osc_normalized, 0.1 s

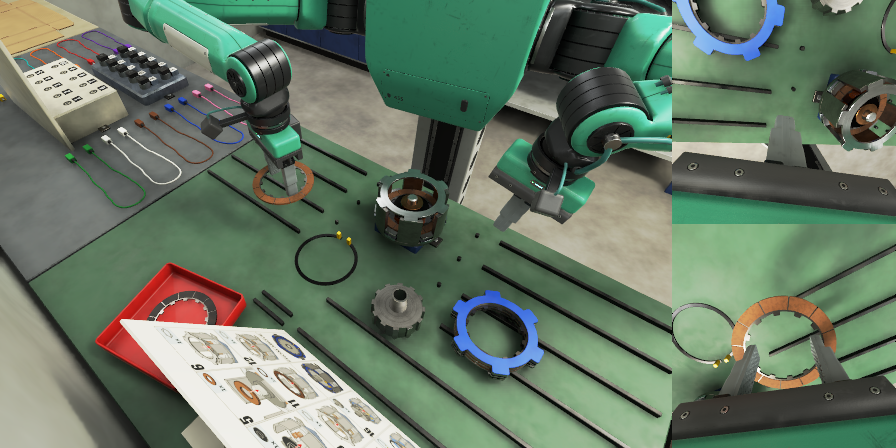R 479 -153 950, -4 0 -100, -45 -89 2, 59. L 421 226 977, -3 -20 -98, -16 -96 21, 0. Base. Camera 877 215 1418, -56 -36 -75, -51 86 -3

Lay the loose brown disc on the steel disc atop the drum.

[-0.067, 0.170, 0.038, -0.004, -0.008, 0.007, -0.12, 0.000, 0.000, 0.000, 0.000, 0.000, 0.000, 1.00, 0.000, 0.000, 0.000]
